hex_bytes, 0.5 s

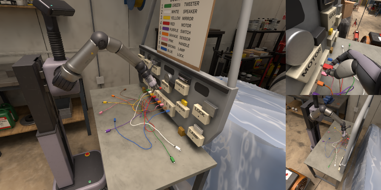R 119 430 893, 54 76 36, 27 25 -93, 3, tips 12 29 105, 13 50 106, 5 38 53, -9 36 47. Base. Camera 673, 1 48 88, 100 -3 0

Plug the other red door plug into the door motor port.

81A80881E800800800FFF8007F2802800800800800800800800800800800800800
